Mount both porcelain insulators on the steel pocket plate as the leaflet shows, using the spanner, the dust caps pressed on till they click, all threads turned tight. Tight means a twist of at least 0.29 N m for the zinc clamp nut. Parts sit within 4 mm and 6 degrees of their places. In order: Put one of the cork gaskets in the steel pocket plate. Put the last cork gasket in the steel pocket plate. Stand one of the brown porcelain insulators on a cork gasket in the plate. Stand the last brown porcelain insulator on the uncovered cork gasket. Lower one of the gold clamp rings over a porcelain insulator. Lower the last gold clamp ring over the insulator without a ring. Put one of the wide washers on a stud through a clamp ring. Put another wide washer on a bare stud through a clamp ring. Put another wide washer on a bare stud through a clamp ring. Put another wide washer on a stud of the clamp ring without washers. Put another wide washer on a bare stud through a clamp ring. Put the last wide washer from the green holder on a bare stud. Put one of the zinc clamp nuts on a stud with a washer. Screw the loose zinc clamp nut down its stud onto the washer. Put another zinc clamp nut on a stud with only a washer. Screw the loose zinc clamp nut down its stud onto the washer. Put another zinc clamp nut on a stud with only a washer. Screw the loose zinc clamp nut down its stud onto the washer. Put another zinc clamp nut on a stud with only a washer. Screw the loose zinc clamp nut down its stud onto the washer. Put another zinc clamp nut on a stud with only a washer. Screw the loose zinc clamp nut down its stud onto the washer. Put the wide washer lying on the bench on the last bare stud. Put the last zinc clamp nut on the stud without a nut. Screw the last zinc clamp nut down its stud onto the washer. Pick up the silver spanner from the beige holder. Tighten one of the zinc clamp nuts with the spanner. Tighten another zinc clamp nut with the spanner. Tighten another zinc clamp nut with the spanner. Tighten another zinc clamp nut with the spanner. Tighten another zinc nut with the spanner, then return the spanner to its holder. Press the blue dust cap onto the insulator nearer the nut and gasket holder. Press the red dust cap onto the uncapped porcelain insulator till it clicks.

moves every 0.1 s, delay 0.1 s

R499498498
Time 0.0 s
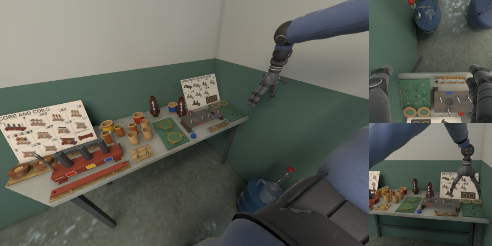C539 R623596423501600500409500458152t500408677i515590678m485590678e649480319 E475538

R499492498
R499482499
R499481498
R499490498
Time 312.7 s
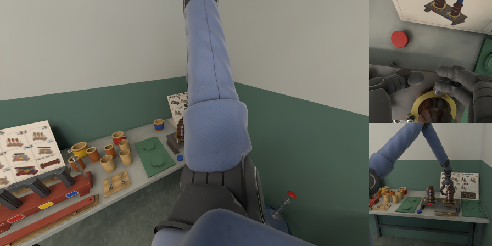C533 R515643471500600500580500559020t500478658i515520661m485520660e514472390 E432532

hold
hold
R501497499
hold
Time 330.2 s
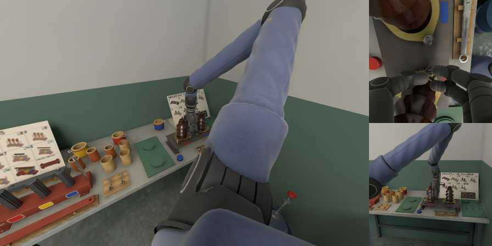C533 R511638430500600500548500412003t500486659i515512661m485510660e581482379 E432532

hold
Ri500498498
hold
Rt500502499
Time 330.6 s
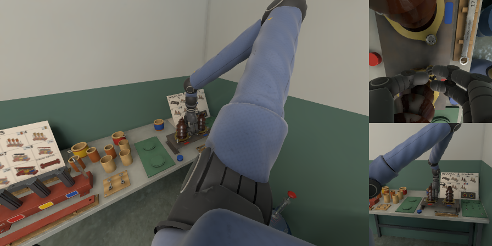C533 R511639430500600500549500413003t500486659i515512661m485510660e581482379 E432532

hold
R501501499
R501503499
R500504498
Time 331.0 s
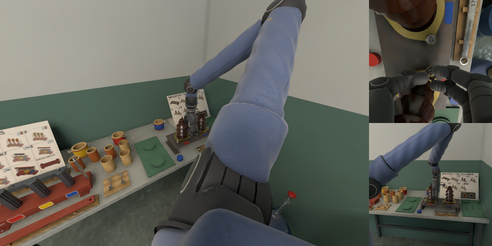C533 R511640430500600500549500413003t500486659i515512661m485510660e581483380 E432532

R500504498
R500498499i500497499
hold
hold
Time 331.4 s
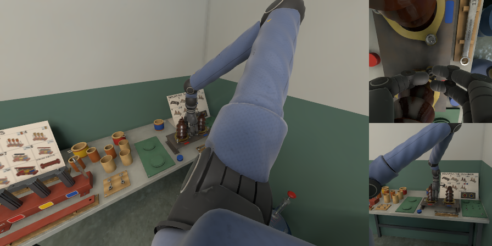C533 R510640430500600500549500413003t500485658i515512661m485510660e581483380 E432532

Rt500503499
hold
hold
Rt500502499
hold
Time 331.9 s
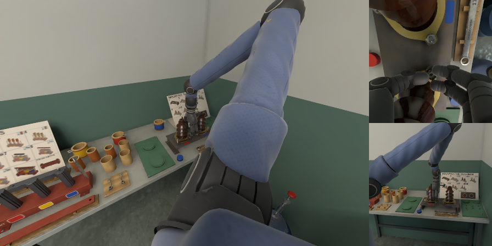C533 R510640430500600500549500413003t500486658i515512661m485510660e581483380 E432532

R500499499
R500500499
hold
R500500498
R500500497t500503499i500497498
